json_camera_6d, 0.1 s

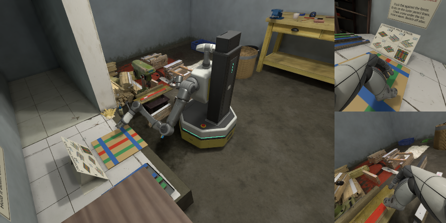R 22 -341 2152, -68 36 64, 39 -55 73, 16, tips 15 28 134, 17 73 135, 6 47 81, -11 43 72. L -432 111 1605, -71 50 49, 10 -62 78, 39, tips 14 -23 134, 26 -78 135, 7 -78 135, -11 -44 71. Base. Camera 1159, -5 -79 -61
{"right": {"position": [0.022, -0.341, 2.152], "rotation": [-0.619, -0.750, -0.234, 0.394, -0.555, 0.733], "gripper": 0.016, "thumb": [0.015, 0.028, 0.134], "index": [0.017, 0.073, 0.135], "middle": [0.006, 0.047, 0.081], "ring": [-0.011, 0.043, 0.072]}, "left": {"position": [-0.432, 0.111, 1.605], "rotation": [-0.693, -0.608, -0.388, 0.104, -0.615, 0.781], "gripper": 0.039, "thumb": [0.014, -0.023, 0.134], "index": [0.026, -0.078, 0.135], "middle": [0.007, -0.078, 0.135], "ring": [-0.011, -0.044, 0.071]}, "base": [0.000, 0.000, 0.000]}

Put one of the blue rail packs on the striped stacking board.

{"right": {"position": [0.022, -0.341, 2.152], "rotation": [-0.619, -0.750, -0.234, 0.394, -0.554, 0.733], "gripper": 0.015, "thumb": [0.015, 0.027, 0.134], "index": [0.016, 0.073, 0.135], "middle": [0.006, 0.047, 0.081], "ring": [-0.011, 0.044, 0.072]}, "left": {"position": [-0.432, 0.111, 1.605], "rotation": [-0.693, -0.608, -0.387, 0.104, -0.616, 0.781], "gripper": 0.039, "thumb": [0.014, -0.023, 0.134], "index": [0.026, -0.078, 0.135], "middle": [0.007, -0.078, 0.135], "ring": [-0.010, -0.043, 0.071]}, "base": [0.000, 0.001, 0.030]}
